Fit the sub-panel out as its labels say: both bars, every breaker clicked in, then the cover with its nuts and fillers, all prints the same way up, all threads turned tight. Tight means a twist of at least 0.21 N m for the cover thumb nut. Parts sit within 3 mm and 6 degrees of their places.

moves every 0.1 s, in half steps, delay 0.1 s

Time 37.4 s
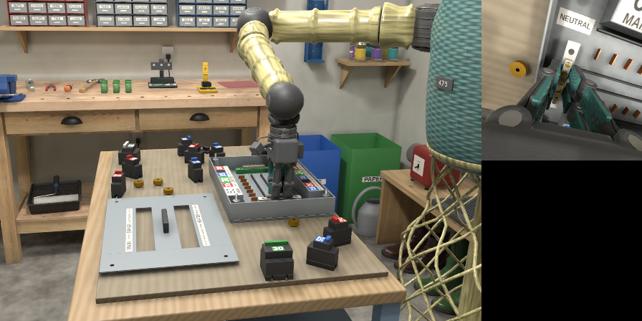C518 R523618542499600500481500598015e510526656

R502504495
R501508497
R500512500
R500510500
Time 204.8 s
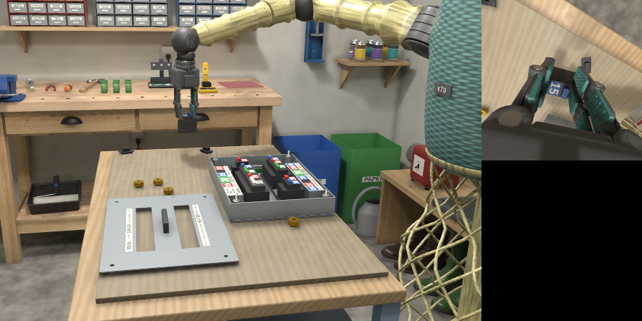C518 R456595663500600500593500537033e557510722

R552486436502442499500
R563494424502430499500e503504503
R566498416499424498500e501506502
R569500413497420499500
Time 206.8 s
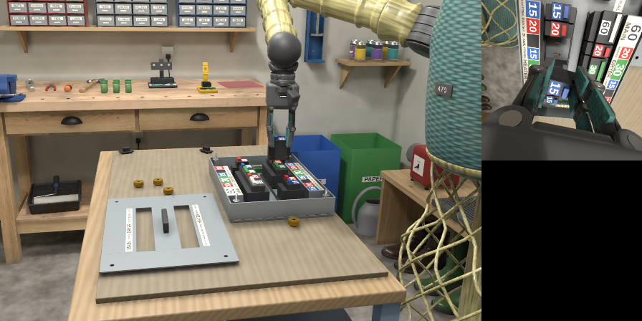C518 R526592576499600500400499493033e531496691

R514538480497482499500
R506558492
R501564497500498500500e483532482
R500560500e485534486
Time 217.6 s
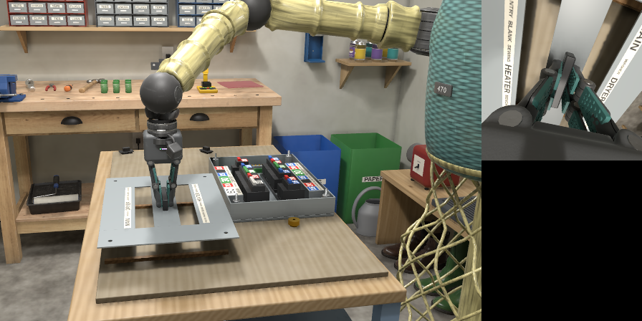C518 R456609517500600500402500482012e505512618

hold
R501486502
R503476501
R505462502
R511454509e503480520
R525464523
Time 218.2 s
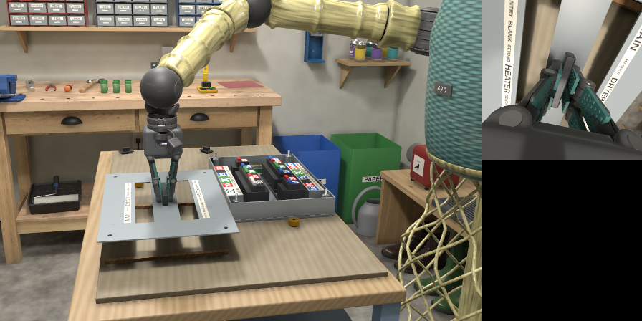C518 R456607517500600500402500482012e506510619

R541480539
R559490560
R577492575499500498500e513480593
R586492585e518482602
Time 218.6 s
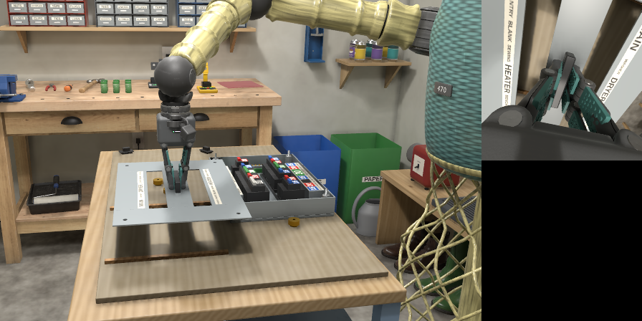C518 R462602523499600500402499482012e507504630

R590494590499500498500e523484604
R592496591e527486605
R592494591
R592494589
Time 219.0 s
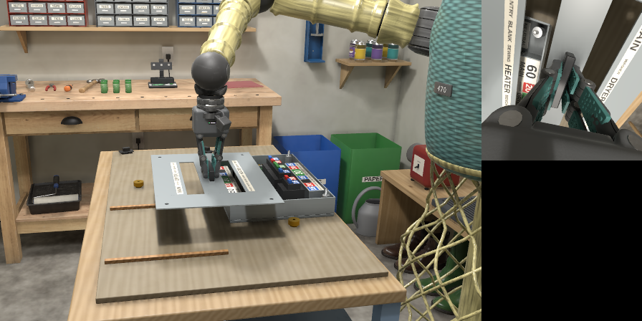C518 R483601544499600499402499482012e512501653

R592494589e539492595
R589494588499500498500e543506600
R586496585e545506595
R576494573e542502579
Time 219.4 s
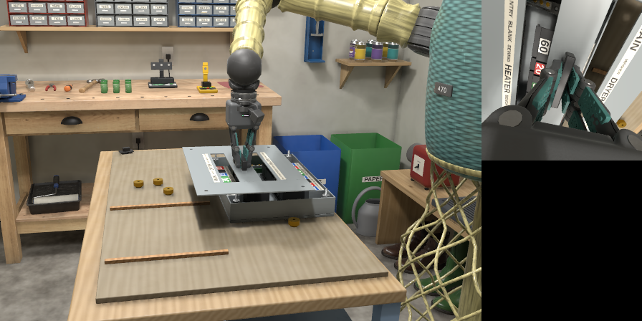C518 R502601563499600499402499482012e520500674

R562496559
R541506539
R524516521
R510518509
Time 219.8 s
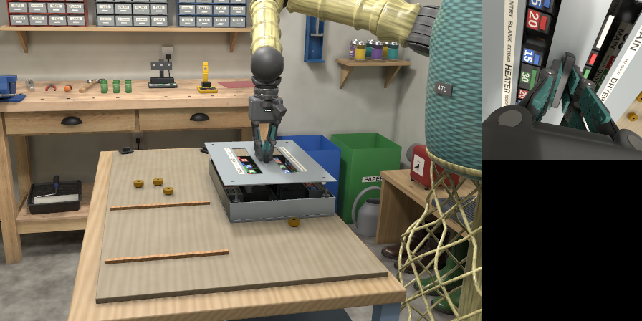C518 R515602576499600498402499482012e527500688

R503514503
R502506499
hold
hold
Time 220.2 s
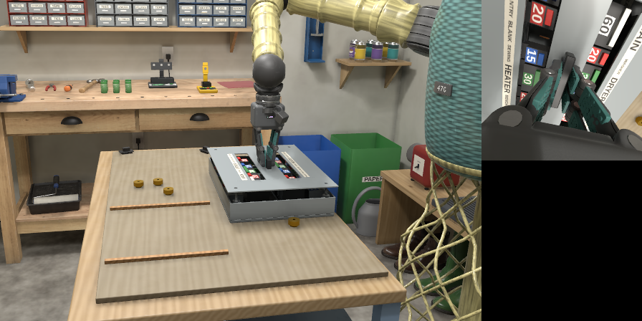C518 R516606577500600499402499482012e527502688

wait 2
R501496497
R503498497
R503502497
R502504499
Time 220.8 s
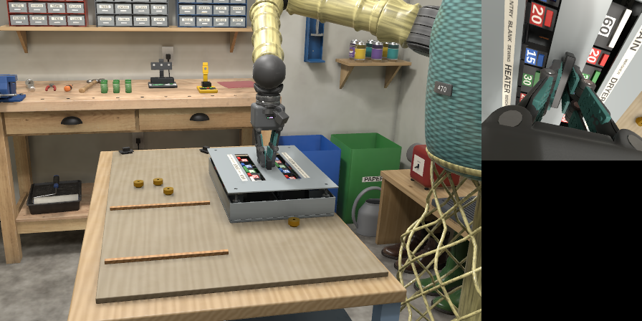C518 R516606577500600499402499482012e527502688

R500506500
R500506500e499510498
R502504499
R502504499
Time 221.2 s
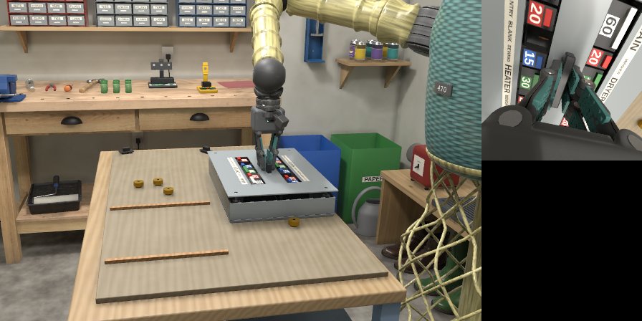C518 R516609577500600499402499482012e526503687

R502504499
R502506499
R501506497
R501506497
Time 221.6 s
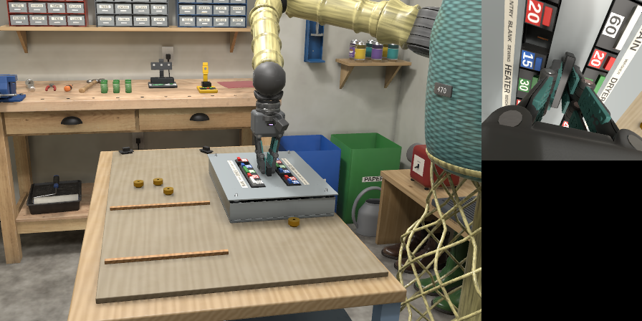C518 R516611577500600499402499482012e526504687

R502504499
R502500499
hold
hold
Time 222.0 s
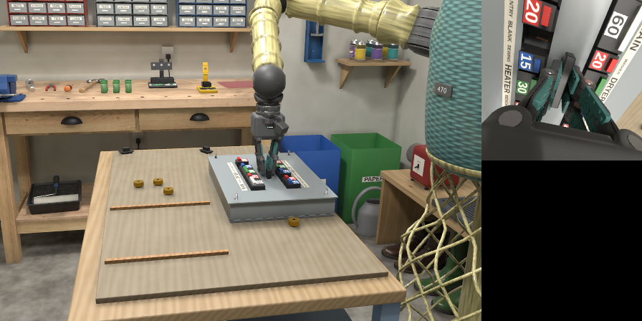C518 R516612577500600499402499482012e525505686

R500494500500500500500
hold
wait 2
R501500497500500500511
hold
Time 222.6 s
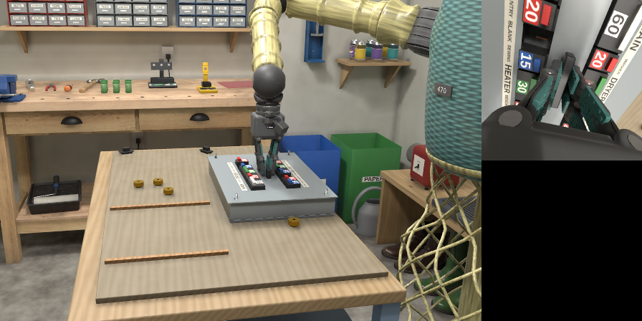C518 R516612577500600499402499482012e526505686

hold
hold
hold
R502496499
R502490499500500500521
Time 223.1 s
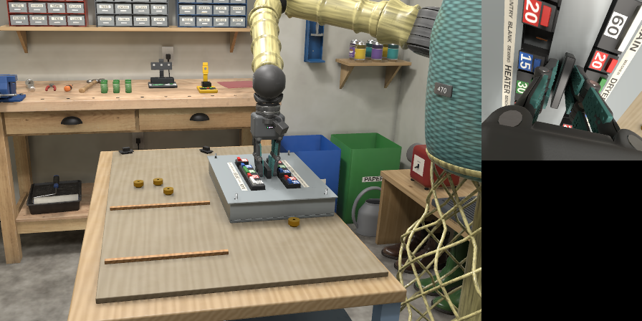C518 R516613577500600499402499482023e525505686

R500476500
R498460501498498501500
R490460501500494500500
R476472504500486500500e507494508
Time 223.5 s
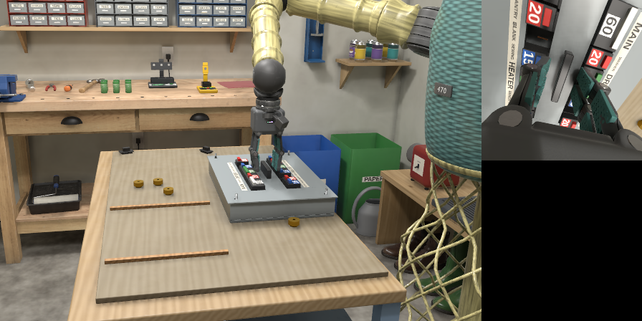C518 R516608577499600498402499481044e527502687

R449488507499474498500e504502505
R424498513499462498500e501506502
R402500517500452500500e497506497
R388500519501444502500e493508492
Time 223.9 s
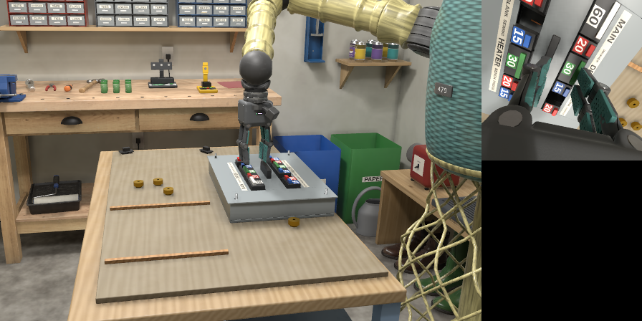C518 R506604579501600498407500463044e528502689

R378500521501438502500e488512485
R374500520501436502500e485512480
R374500520501436502500e483510474
R376500519501436502500e482510472
